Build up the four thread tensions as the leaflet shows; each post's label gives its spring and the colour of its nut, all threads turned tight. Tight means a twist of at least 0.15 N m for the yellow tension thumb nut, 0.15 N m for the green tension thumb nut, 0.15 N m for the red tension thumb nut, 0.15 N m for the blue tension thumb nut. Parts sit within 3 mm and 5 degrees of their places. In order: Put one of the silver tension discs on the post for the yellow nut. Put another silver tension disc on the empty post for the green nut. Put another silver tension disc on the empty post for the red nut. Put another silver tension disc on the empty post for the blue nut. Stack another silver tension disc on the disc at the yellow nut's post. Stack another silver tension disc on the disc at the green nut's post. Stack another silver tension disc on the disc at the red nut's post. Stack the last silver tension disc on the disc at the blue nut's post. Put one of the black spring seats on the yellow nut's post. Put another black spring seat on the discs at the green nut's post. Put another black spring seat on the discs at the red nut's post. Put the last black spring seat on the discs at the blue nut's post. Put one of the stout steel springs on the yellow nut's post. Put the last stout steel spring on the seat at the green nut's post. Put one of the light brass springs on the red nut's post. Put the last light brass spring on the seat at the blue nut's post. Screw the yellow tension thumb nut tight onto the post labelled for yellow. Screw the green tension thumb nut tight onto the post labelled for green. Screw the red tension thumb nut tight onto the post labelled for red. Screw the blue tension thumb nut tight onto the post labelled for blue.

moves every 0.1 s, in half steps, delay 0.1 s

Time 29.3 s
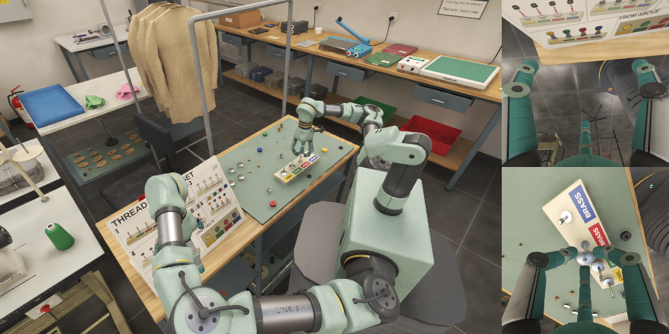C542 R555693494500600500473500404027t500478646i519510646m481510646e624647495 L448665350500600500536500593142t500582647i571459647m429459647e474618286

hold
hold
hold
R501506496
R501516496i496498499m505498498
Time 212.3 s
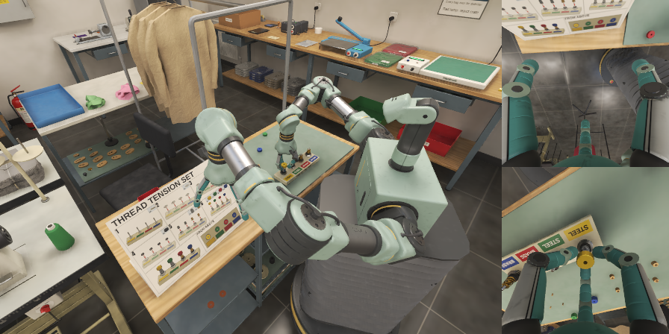C542 R532693472500600500404500527025t500479646i518510647m482511647e575628527 L478635371500600500533500594142t500582647i571459647m429459647e518598316

R502498501500642500500t500505498i492496496m507495496
R502498501500646500500t500503498i494497497m505496497
R502498499500648500500t500504499i492497497m506496497
R504498499500648500500t500505498i491496496m507495497
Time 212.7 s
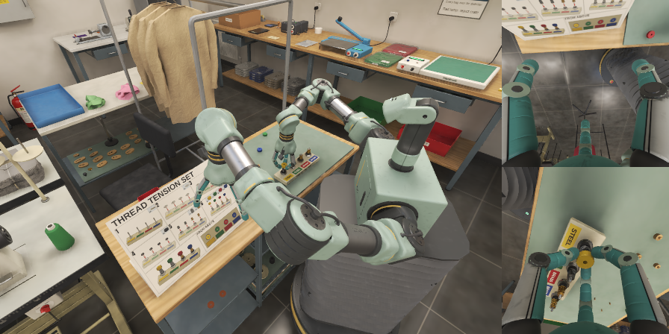C542 R532693472500600500450500587023t500481645i517509646m483511646e575631528 L478635371500600500533500594142t500582647i571459647m429459647e518598316

R504498499500648500500t500506498i490496496m508494496
R502496499500648500500t500507497i488495495m510493495
R503496497500648500500t500508497i487495494m510492495
R503498497500648500500t500508496i486494493m511492494
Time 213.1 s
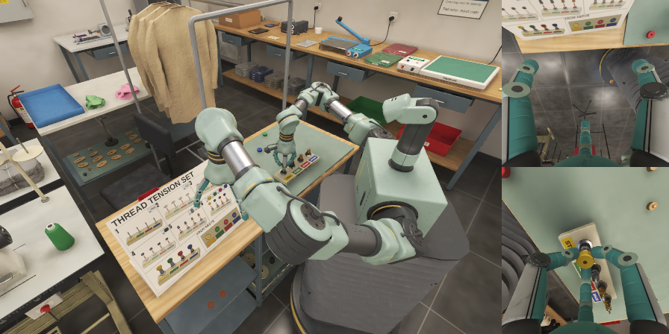C542 R532693472500600500530500595022t500481645i517508646m484511646e574635528 L478635371500600500533500594142t500582647i571459647m429459647e518598316

R503498497500646500500
R503496497500646500500
R503496497500646500500
R503496497500648500500
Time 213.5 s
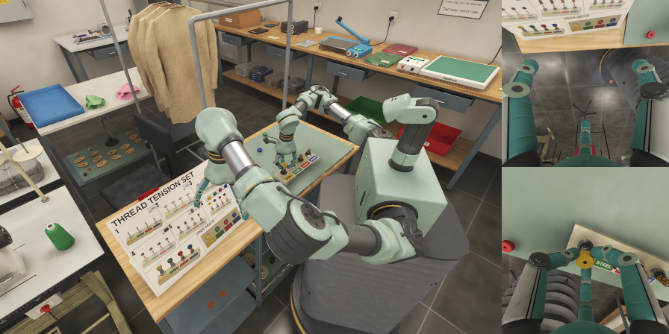C542 R532693472500600500590500543022t500481645i517508646m484511645e574639528 L478635371500600500533500594142t500582647i571459647m429459647e518597316

R503496497500648500500
R503496497500648500500
R501496496500648500500
R501496498500648500500
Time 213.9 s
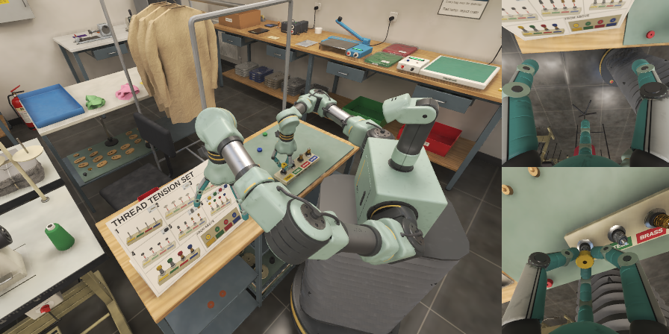C542 R532693472500600500593500463022t500481645i517508646m484510645e573644528 L478635371500600500533500594142t500582647i571459647m429459647e518598316

R501496498500648500500
R501496498500646500500
R501496498500646500500
R501496498500646500500
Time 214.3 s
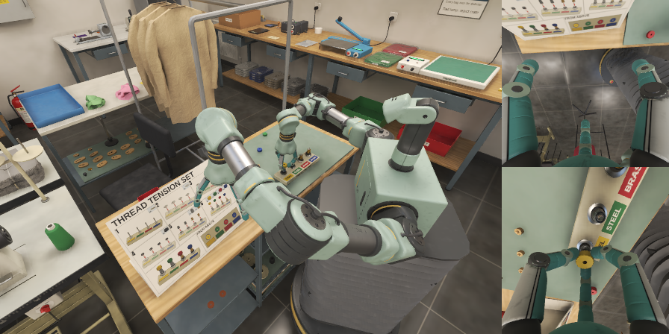C542 R532693472500600500536500407022t500481645i517508646m484510646e572649528 L478635371500600500533500594142t500582647i571459647m429459647e518598316

R501496498500648500500
R502496499500648500500
R502496499500648500500i486495494m510492495
R502496499500648500500
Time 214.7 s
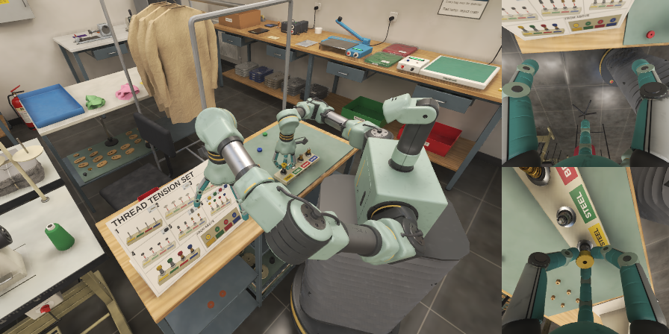C542 R532694472500600500456500410022t500481645i517508646m484510646e571655527 L478635371500600500533500594142t500582647i571459647m429459647e518598316

R502496499500640500500
R502496499500602500500
hold
R502496501500522500500
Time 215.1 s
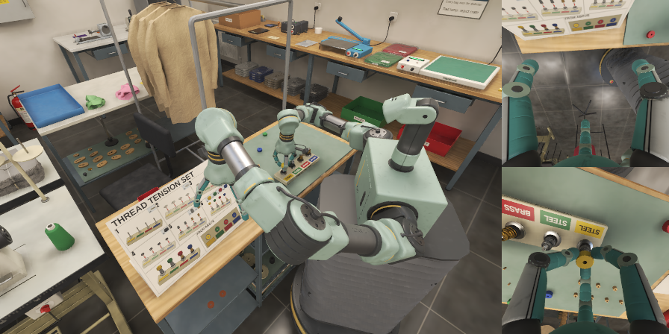C542 R532693472500600500408500460022t500481645i516509646m483510646e570659526 L478635371500600500533500594142t500582647i571459647m429459647e518598316

hold
hold
hold
R502496501500496500500t500504498i493497497m506496497
R502496501500486500500t500501500i499500500m500500501
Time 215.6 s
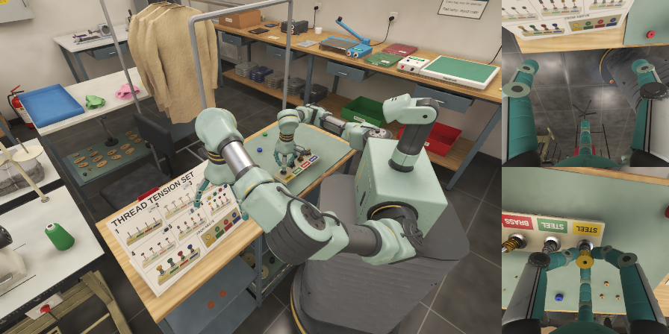C542 R532693472500600500406500465022t500481645i516509646m483510646e570659526 L478635370500600500533500594142t500582647i571459647m429459647e518598316

R502496499500448500500t500498500i501501500m499501500
R502498499502406501500t500497500i502501500m498501500
R502498499502372501500t500496499i503501499m497502499
R502498499502358501500t500497500
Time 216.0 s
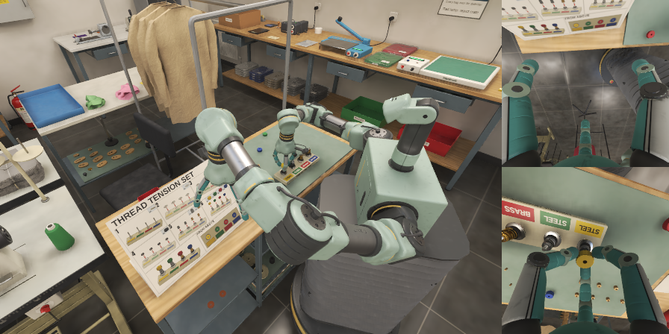C542 R532693472500600500422500438026t500478645i518510646m482511646e571656527 L478635371500600500533500594142t500582647i571459647m429459647e518598316

R502498499500354500500t500499500i503502500
R502498499500354500500t500499501i503502501m498501501
R502498501500354500500t500498501
R502496501500354500500
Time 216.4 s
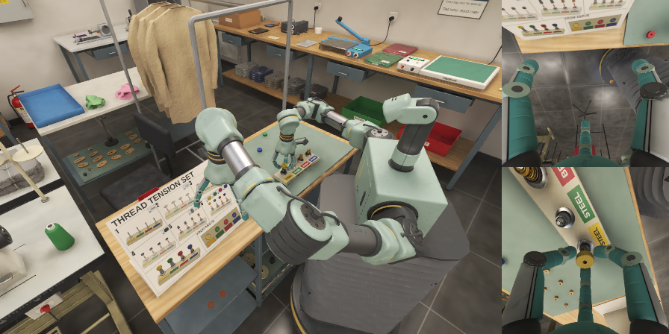C542 R532694472500600500491500400032t500476646i521512646m479512646e572650528 L478635371500600500533500594142t500582647i571459647m429459647e518598316

R501496498500352500500i501501500m499500500
R501498498500352500500
R501498498500352500500
R502498499500354500500
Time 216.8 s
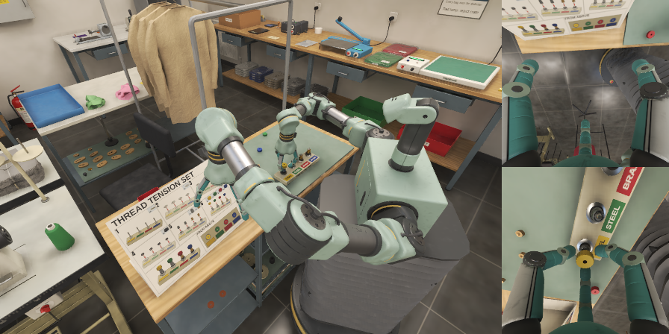C542 R532693472500600500567500426035t500475646i522513646m478513647e573645528 L478635371500600500533500594142t500582647i571459647m429459647e518598316

R502496499500354500500
R502496499500354500500
R502498499500352500500
R502498499499352502500
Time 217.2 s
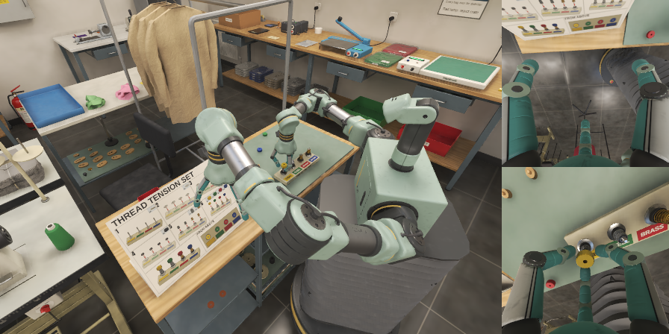C542 R532693472500600500600500498035t500475646i523513646m478513647e573640528 L478635371500600500533500594142t500582647i571459647m429459647e518598316

R502498499499352502500
R502498499500354500500
R502496501502354501500
R500496500500352500500
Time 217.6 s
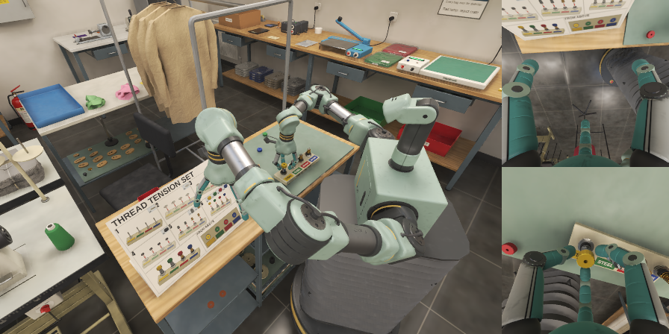C542 R532694472500600500569500572035t500475646i523513646m478513647e574636528 L478635371500600500533500594142t500582647i571459647m429459647e518598316

R502498499500352500500
R502498499500352500500
R502498499500354500500
R502496499500354500500
